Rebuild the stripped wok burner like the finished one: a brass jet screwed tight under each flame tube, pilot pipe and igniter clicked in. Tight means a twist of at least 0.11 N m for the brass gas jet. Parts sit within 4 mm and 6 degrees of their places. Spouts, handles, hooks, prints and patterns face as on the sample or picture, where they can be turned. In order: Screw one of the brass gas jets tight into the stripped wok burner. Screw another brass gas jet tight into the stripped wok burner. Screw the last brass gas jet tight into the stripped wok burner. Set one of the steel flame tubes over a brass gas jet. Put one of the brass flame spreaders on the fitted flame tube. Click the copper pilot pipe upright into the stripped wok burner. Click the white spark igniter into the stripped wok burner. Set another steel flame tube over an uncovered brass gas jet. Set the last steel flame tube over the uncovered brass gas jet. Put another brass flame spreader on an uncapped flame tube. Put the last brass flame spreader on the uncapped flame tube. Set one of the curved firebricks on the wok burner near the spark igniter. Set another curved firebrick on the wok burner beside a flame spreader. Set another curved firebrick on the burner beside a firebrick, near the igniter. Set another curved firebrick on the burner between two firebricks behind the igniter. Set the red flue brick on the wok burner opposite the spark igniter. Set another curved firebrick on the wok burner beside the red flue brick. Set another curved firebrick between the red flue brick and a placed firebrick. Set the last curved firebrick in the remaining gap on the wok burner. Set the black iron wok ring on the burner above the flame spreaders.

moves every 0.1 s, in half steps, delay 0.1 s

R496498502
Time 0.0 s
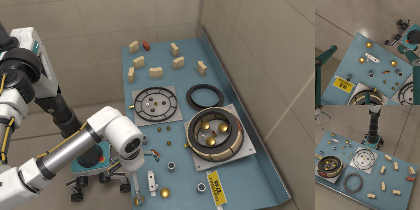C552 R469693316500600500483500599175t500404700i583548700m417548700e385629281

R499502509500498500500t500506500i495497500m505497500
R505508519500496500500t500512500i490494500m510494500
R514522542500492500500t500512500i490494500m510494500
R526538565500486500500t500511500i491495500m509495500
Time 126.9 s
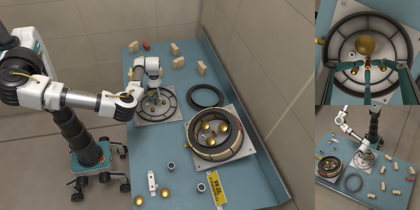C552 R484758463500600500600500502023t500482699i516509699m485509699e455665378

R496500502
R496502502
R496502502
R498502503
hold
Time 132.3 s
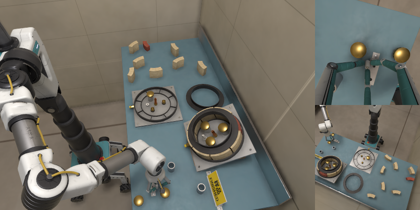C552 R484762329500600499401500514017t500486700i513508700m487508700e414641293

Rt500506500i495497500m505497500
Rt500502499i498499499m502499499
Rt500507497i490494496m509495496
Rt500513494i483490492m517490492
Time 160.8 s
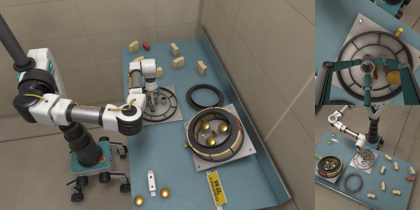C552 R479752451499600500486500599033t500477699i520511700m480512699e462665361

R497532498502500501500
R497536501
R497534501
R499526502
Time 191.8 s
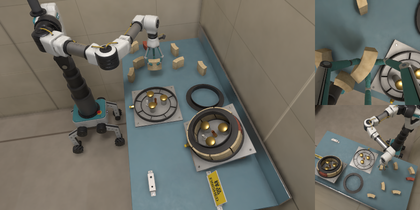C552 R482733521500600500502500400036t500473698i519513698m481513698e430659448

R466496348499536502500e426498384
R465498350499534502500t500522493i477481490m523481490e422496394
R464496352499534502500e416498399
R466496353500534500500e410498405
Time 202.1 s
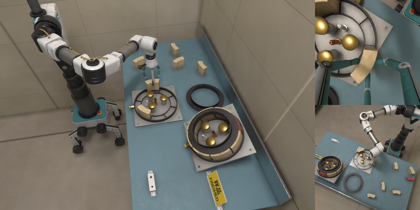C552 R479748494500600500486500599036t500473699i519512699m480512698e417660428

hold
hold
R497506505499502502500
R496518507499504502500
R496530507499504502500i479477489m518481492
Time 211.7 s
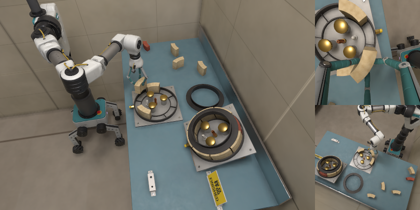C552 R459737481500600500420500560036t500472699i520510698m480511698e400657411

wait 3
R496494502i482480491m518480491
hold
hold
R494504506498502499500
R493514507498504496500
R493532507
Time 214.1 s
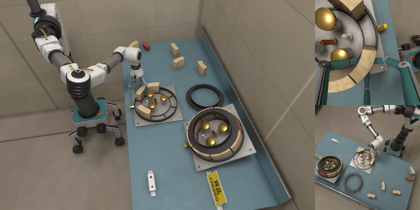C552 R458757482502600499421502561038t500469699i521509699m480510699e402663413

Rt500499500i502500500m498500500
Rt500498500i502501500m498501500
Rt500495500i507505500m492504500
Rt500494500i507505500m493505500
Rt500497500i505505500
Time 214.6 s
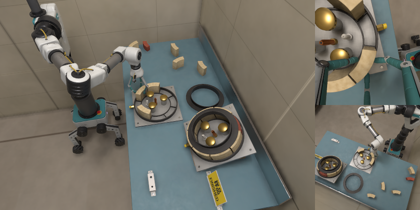C552 R458757482502600499421502561050t500464699i526513699m474514699e402663413

R499490502t500501501i502502501m498502501
R499474502t500503501i501501501m499501501
R497446505t500503500
R494414513
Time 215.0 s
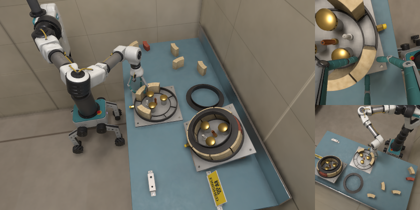C552 R458753482502600499421502561056t500465700i530517700m470517700e401662412

R489412545t500495500i505503500m495503500
R483438593t500492500i506504500m494504500
R477470634499500502500i506504500m494504500e577490570
R474490658e588494586
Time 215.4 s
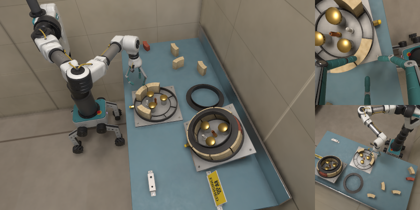C552 R456742495502600499421502561069t500458700i535520700m465520700e408659418

R472496661499502502500e588500598
R469498662502502501500e582504607
R471496663e577504615
R471498663e570506620
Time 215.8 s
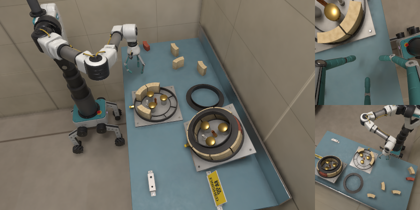C552 R452741523501600499421502562071t500458700i536521700m464521700e424659437

R472498661e563508630
R470498660502502501500e555506637
R470496660e546506636
R472496661e537506640
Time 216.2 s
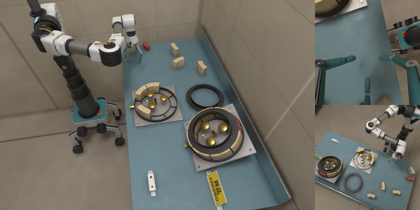C552 R447741551501600499422501563071t500458700i536521700m464521700e435659462

R472496661e526508645
R470496660e516506650
R469498662e505506649
R469498662e495508647
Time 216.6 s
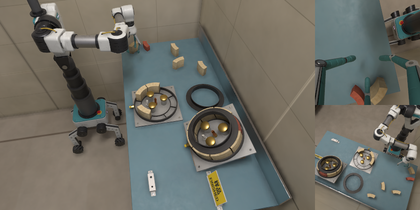C552 R443741575500600499422501563071t500458700i536521700m464521700e438660482

R470498660502502501500e484508649
R471498658e473508648
R474512639
R479538604503500499500
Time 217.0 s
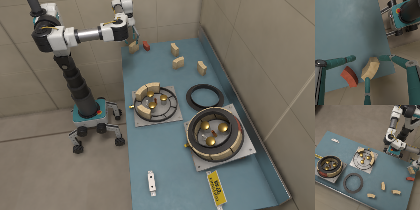C552 R438742606499600499423500563071t500458700i536521700m464521700e435661515

R487556563
R494558529
R498542511
R499522502
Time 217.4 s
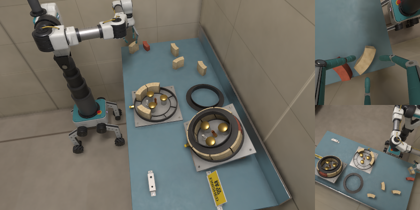C552 R437751614500600500423500563071t500458700i536521700m464521700e432667523

hold
R498500499
hold
hold
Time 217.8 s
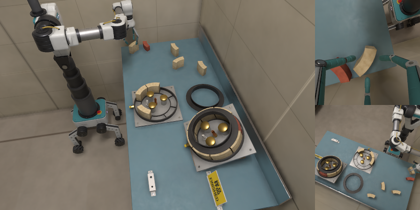C552 R437752614500600500423500563071t500458700i536521700m464521700e432668523

hold
hold
R498498499
hold
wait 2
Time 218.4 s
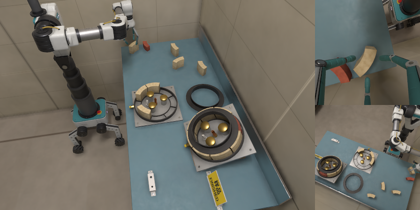C552 R437752614500600500423500563071t500458700i536521700m464521700e432668522

R497512501
R496524502t500503500i497499500m503499500
R496534502498500499500t500505500i495497500m505497500
R496534502t500505500
R497526501t500505500i496497500m505497500
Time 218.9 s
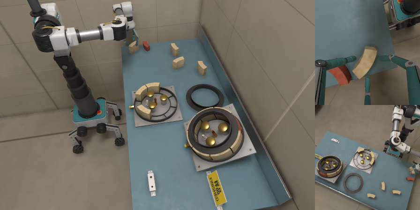C552 R437756614500600500423500563064t500461700i533519700m467519700e431671523

R497516501t500505500i495497500m505497500
Rt500505500i495497500m505497500
R497502501500502500500t500505500i495497500m505497500
Rt500505500i495497500m505497500
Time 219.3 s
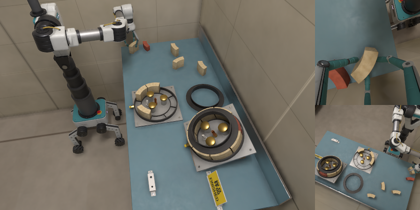C552 R437759614500600500423500563051t500467700i528516700m472516700e431672523

R497498501500500500500t500505500i495497500m505497500
Rt500505500i495497500m505497500
Rt500501500i495497500m501499500
Rt500505499i493496498m507496498
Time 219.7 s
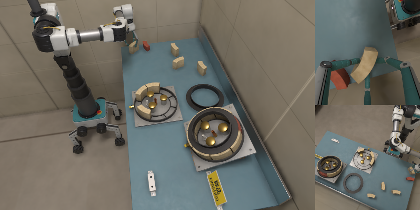C552 R437759614500600500423500563042t500472700i523513700m476514700e431672523

Rt500515496i483490494m518489494
Rt500524493i473484489m529484489
Rt500525492i472483488m529483488
R497490501m526482489
R497476501500498500500i474482489e503482499
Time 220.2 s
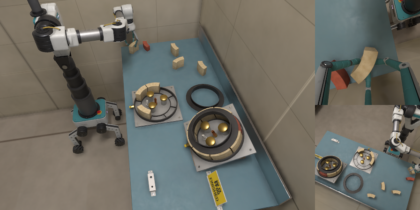C552 R437760614500600500423500563036t500474699i519513699m481514699e431672523

R497448501500496500500i475482489m524481489
R498414499500494500500i475481489m524480489
R500386484500490500500
R503370460500486500500
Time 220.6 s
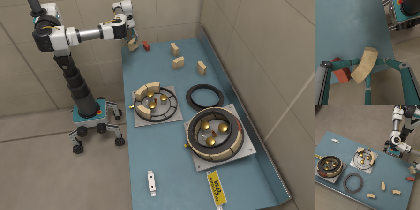C552 R437747613500600500421500561036t500474699i519513699m481513699e432665522

R506386424500482500500e527436418
R511418387500480500500i476480489m524480489e530452389
R513456360500478500500e528470362
R514480347498478499500
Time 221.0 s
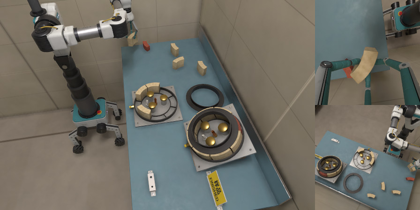C552 R439732597500600501414500551036t500473699i519512699m481513699e437656504

R513492344497478501500
R513496344497478501500i477480489m523479489
R514498347499478502500
R514498347499478502500e479498351
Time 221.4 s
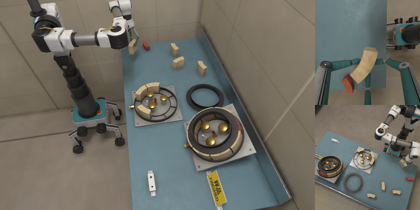C552 R441731572501600500409500541036t500473699i519512699m480512699e438656484

R514498347497478501500e469496352
R512496346498478499500i478480490e457496352
R512498346498478499500e446500354
R514496347498478499500e437500358
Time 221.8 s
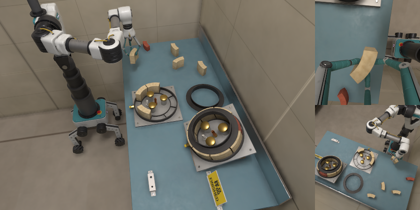C552 R444731542501600501404500527036t500473699i519511698m480512699e431656451

R514498347497478501500e428504365
R514498347497478501500e417504367
R514496347499478502500i479480490m522479489e409500376
R511496347500478500500
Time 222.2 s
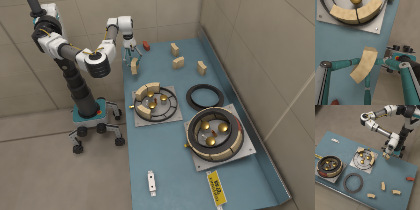C552 R447731515500600501401500514036t500473699i520511698m480512699e417656428

R511498347498478499500
R514498347498478499500
R514496347498478499500t500525492i479480491m521480490
R514496347498478499500
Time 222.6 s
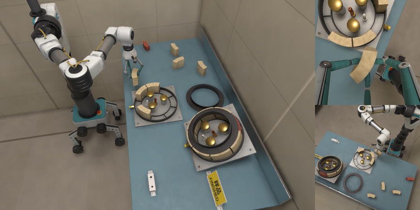C552 R450732488500600501400500500036t500472699i520511698m480511699e399657411

R513502353498480499500
R512510362497480501500
R510518391497484501500
R506522429498488499500i480481491m520480491
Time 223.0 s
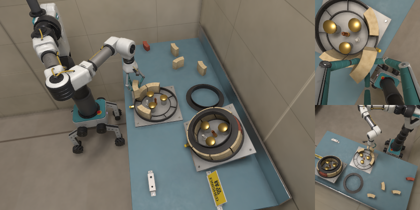C552 R452734463500600501401500489036t500472699i520510699m480511699e384658401

R502520466
hold
R498502499
hold
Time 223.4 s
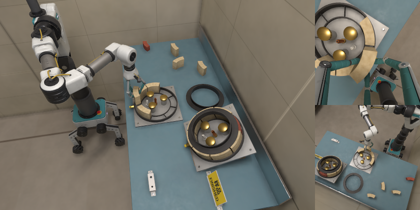C552 R453737459500600501401500486036t500472699i520510699m480511699e382659400

hold
Rt500526492i481480491m519480491
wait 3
R496494502
hold
hold
R498496503i482480492m518479491
hold
hold
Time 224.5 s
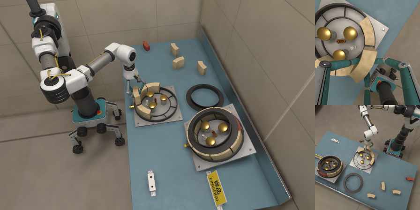C552 R452737459500600500401500486036t500471699i520510699m480510699e382659400

R495504501
R495516501499500497500
R495534501
R495548501499500497500i483480492
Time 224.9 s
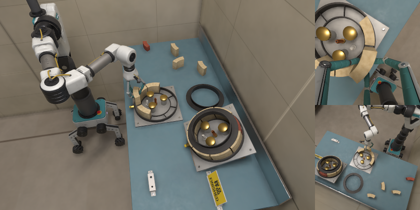C552 R452740459501600500401501486036t500471699i520510699m480510699e381659400

R496558502
R496562502
R498558503
R497552501e507508504
